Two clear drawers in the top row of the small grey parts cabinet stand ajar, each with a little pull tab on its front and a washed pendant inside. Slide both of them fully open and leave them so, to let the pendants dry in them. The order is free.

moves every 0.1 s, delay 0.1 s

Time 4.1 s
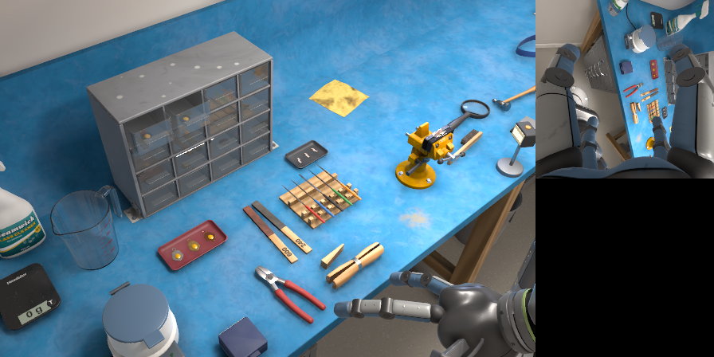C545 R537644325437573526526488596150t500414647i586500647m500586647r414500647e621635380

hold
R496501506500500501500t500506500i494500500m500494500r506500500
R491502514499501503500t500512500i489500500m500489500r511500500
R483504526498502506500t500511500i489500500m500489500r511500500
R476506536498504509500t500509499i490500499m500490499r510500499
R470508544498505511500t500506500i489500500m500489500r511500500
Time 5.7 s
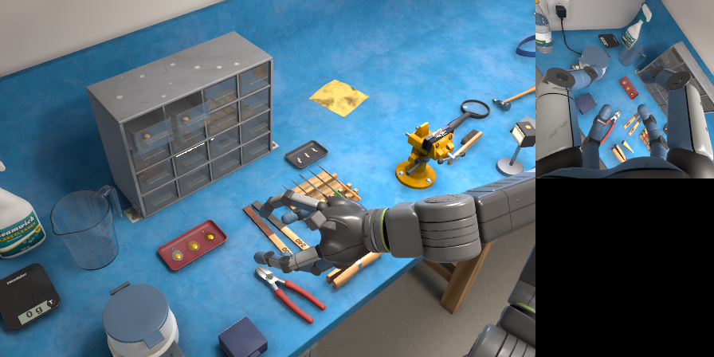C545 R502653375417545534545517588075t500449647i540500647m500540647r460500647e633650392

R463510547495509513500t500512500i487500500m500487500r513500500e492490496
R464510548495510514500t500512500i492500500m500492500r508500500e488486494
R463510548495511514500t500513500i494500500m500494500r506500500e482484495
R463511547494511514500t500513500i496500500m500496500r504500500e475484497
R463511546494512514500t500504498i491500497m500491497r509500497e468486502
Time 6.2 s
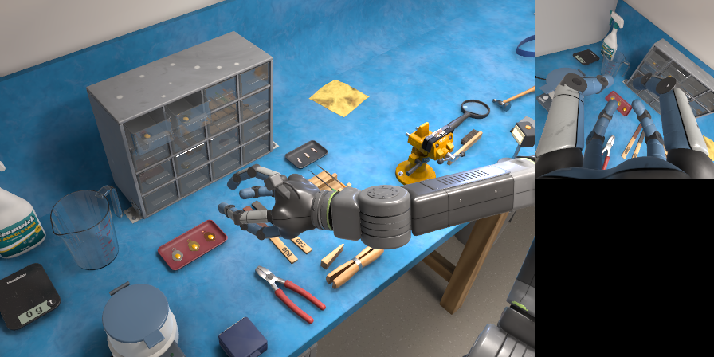C545 R488656395415532543552532579044t500467647i527500647m500527647r473500647e629646390

R463511546494512514500t500513494i477500489m500477489r523500489e463489507
R463510545495513515500t500502499i497500499m500497499r503500499e457494512
R463510545495514515500t500509498i492500497m500492497r508500497e452499515
R463510545495515514500t500495503i512500505m500512505r488500505e448504518
R463509544495516514500t500498503e445509518
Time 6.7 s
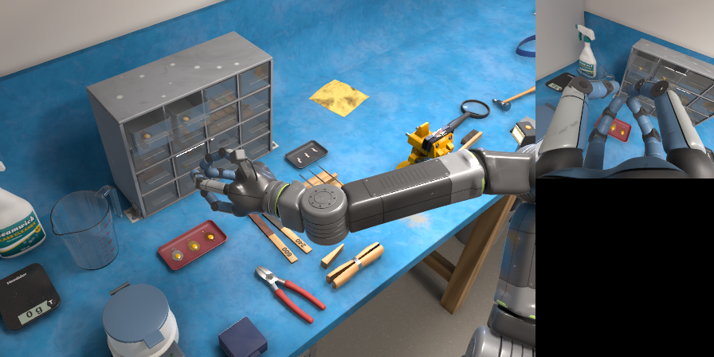C545 R470662418420517558557552564018t500480644i514500643m500514643r486500643e613642394

R463509543495517514500e443514518
R466509538495516513500
R471508533496515511500i502500501m500502501r498500501
R478505526497512509500
R484504519498510507500
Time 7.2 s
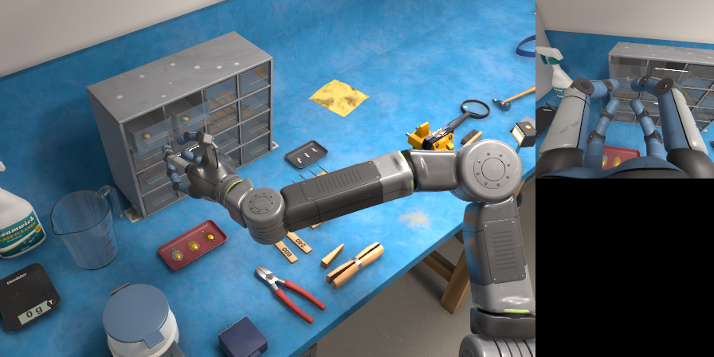C545 R456666436434508574559567546031t500476647i524500646m500523646r477500646e589648402

R490502512
R495501506500503502500
hold
hold
R499500500
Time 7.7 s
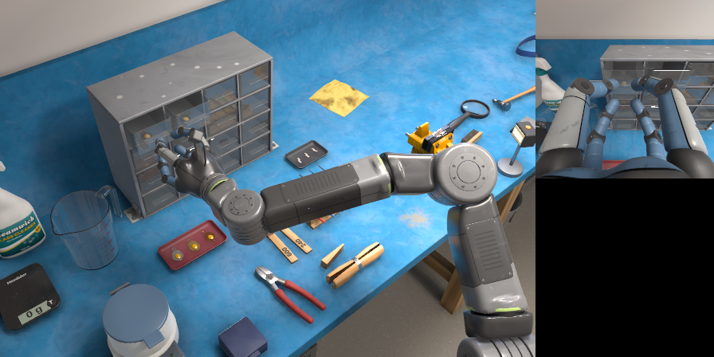C545 R452667441439505579558571541032t500476647i524500647m500524647r476500647e581651403

R497502503
R493504507
R490505512
R487505515
R486505517
R487503515t500504499i497500500m500497500r503500500
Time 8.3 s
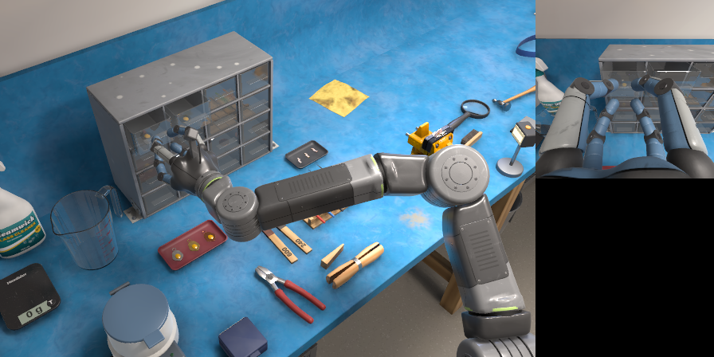C545 R449668444439505579558570541032t500476647i524500647m500524647r476500647e578654404

R490502512t500506499i495500500m500495500r505500500
R493501508t500506500i495500500m500495500r505500500
Rt500505500i495500500m500495500r505500500
Rt500505500i494500500m500494500r505500500
R500500500t500505500i494500500m500494500r506500500
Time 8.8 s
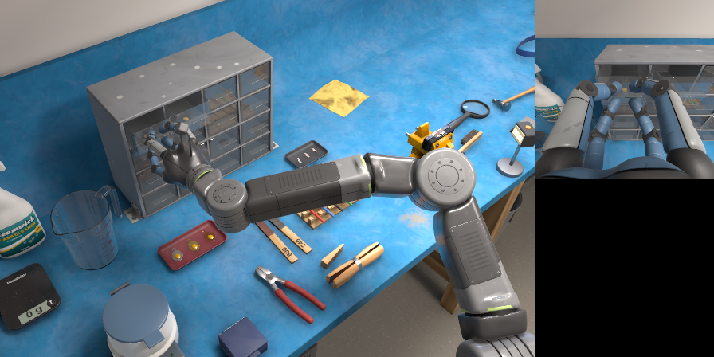C545 R445669449439505579558570541020t500483647i519500647m500519647r481500647e574657405

Rt500505500i494500500m500494500r506500500
Rt500505500i494500500m500494500r506500500
Rt500505500i494500500m500494500r506500500
Rt500500499i494500499m500499499r502500499
Rt500504497i494500496m500493496r507500496
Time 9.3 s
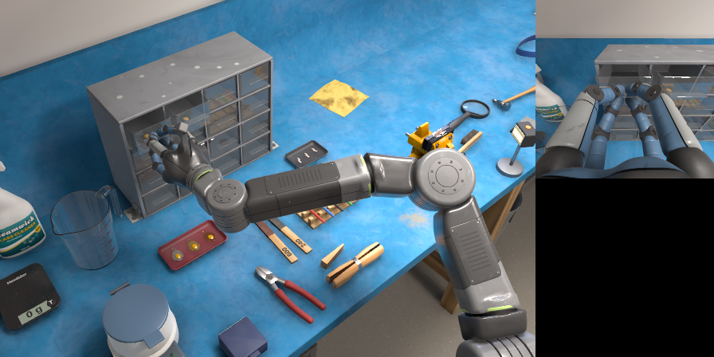C545 R445669449439505579558570541007t500489647i511500648m500512648r488500648e574657405

Rt500512493i484500490m501483490r517499490
R502500497t500518489i476501483m501474483r526499483
R505500494t500519489i474501482m501472482r527499482
R509500489
R512500485m501474482
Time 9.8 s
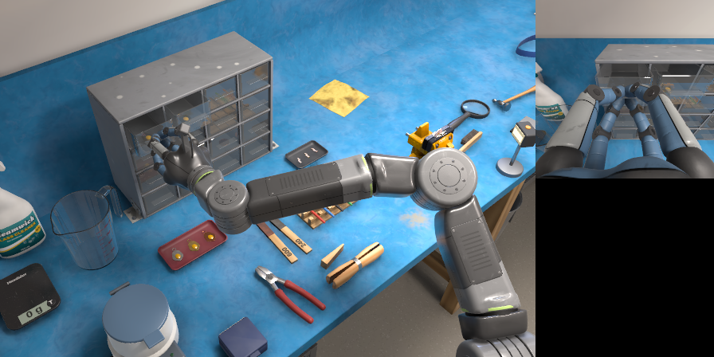C545 R446669448439505579558570541002t500492646i508500646m499509646r491501646e575656405

R515500480500501500500
R518500477r526498482
R519500476
R519500477
R516500480
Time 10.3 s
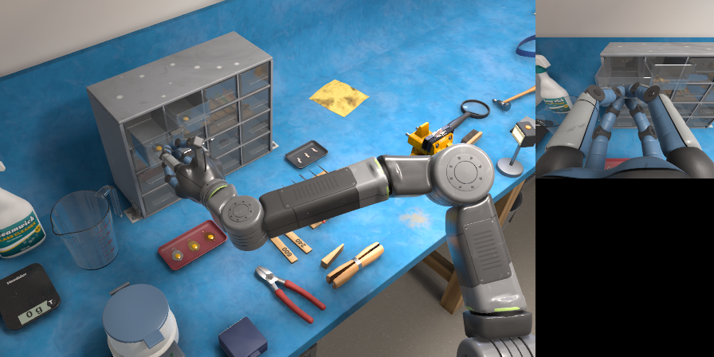C545 R453669439439505579558571540002t500492646i508500646m499509646r491501646e580652404

R513500483
R509500488
R507500492
hold
R502500497m503474482r526497482
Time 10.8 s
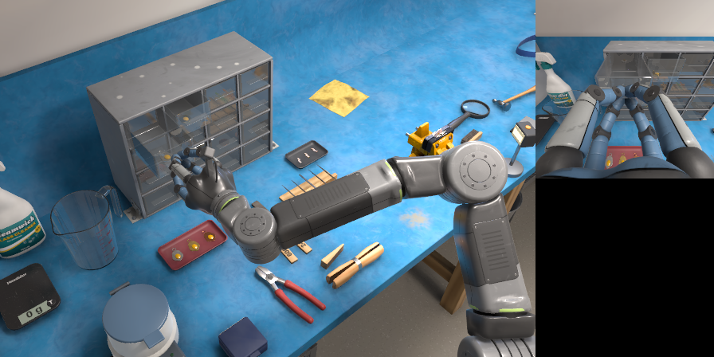C545 R458669433439505579558571540002t500492646i508500646m499509646r491501646e584649402

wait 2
Rt500509494i487501492m501486492r514498492
R502500498t500501500i499500500m500499500r501500500
R507500497t500499500i501500500m500501500r499500500
R514500496500499500500t500499500i501500500m500501500r499500500
R524500500500498500500t500499499i501501499m500502499r499500499
R531500506t500498499i502500499m500502499r498500499
R535500516500498500500t500492500i509500500m501508500r492500500
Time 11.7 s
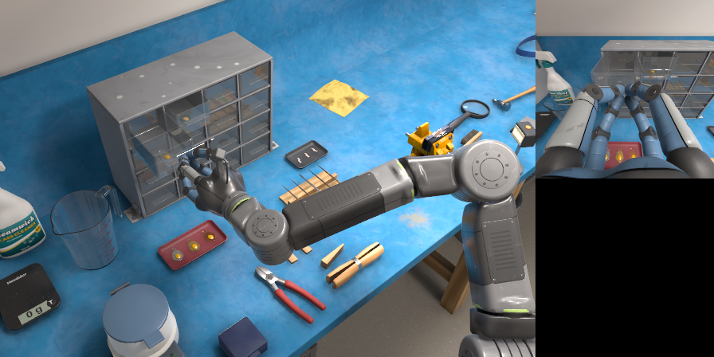C545 R464669432438505578558571541007t500489646i511500646m499512646r488501647e589648402

R535500524500498500500t500488500i512500500m501512500r488500500
R529500533499497500500
R519500538i507501500
R505500542
R494500544r499499500
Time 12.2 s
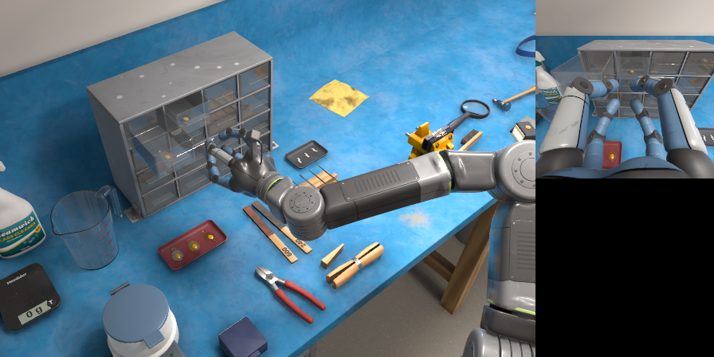C545 R476669445435506576556571542031t500477646i523500646m500523646r477501646e606649402

R483500540
R479500536
R478501530
R481501525t500502500i499500500m500498500r502500500
R486500518t500504500i497500500m500496500r504500500
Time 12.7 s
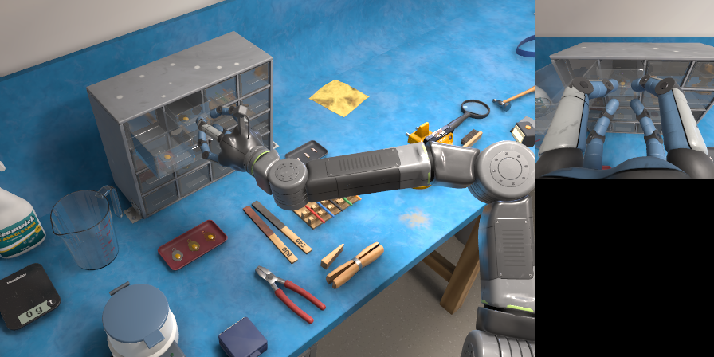C545 R469669462436506576556571542032t500476646i524500646m500524646r476500646e601654407

R491500512m500496500r504500500
R496499506t500504500i497500500m500496500r504500500
Rt500504500i496500500m500495500r504500500
Rt500504500r504500500
R500500500t500504500i496500500m500495500r505500500
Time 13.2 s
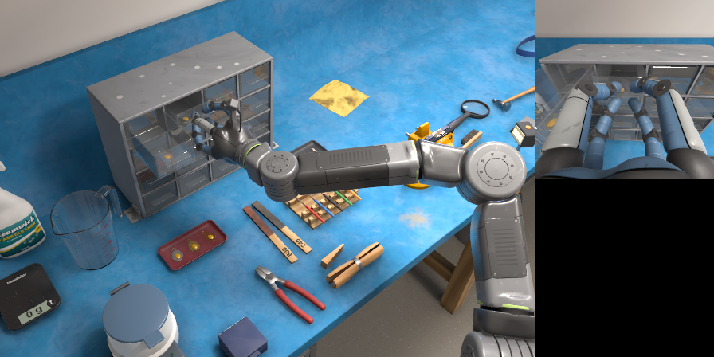C545 R466669466435506576556571542020t500482646i520500646m500518647r482500646e597656408

Rt500504500i496500500m500495500r505500500
Rt500504500m500495500r505500500
Rt500504500i496500500m500495500r505500500
Rt500504501i496500501m500495500r505500500
R501500499i496500501m500497500r501500500
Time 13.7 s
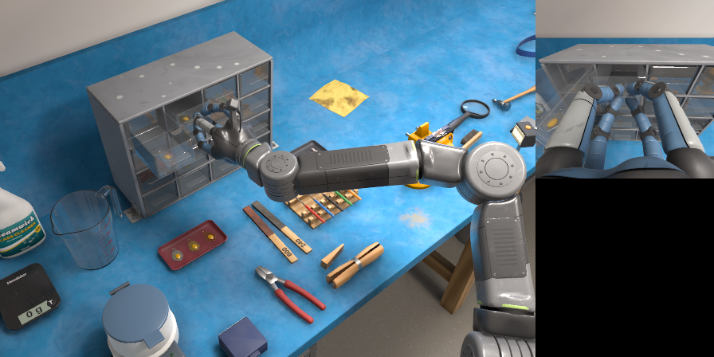C545 R466669466435506576556571543008t500488646i515500646m500512647r487500647e597656408

R503500496t500499500i495500500m500500499r500500499
R506500492i494500499
R509500488t500505498i496500498m501495498r505500498
R512500483t500513494i486500492m501484492r516500492
R516500479t500519490i477500484m501474485r525500485
